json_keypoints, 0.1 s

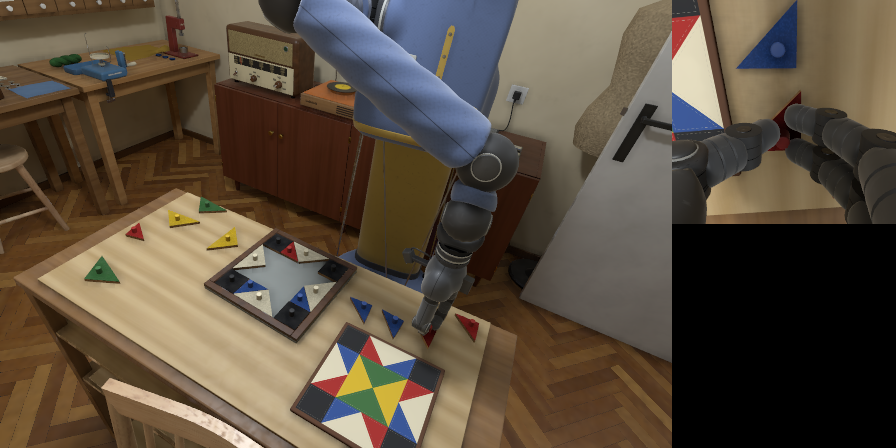R 737 217 62, 0 0 -100, -97 24 0, 3, tips 0 -15 176, 15 10 177, -15 12 179. Base. Camera 1279 177 663, -76 -25 -60, -38 92 9
{"arm": {"points": [736.5, 216.8, 182.5, 748.1, 214.3, 62.5, 725.4, 219.9, 62.4], "thumb": [0.0, -14.9, 176.3], "index": [15.2, 9.7, 176.9], "middle": [-15.2, 12.4, 178.7]}, "base": [0.0, 0.0, 0.000]}

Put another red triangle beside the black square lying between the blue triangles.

{"arm": {"points": [740.9, 191.1, 201.1, 750.6, 188.8, 81.1, 731.2, 193.6, 81.1], "thumb": [0.0, -12.9, 176.0], "index": [15.2, 10.6, 177.2], "middle": [-15.2, 8.8, 177.6]}}
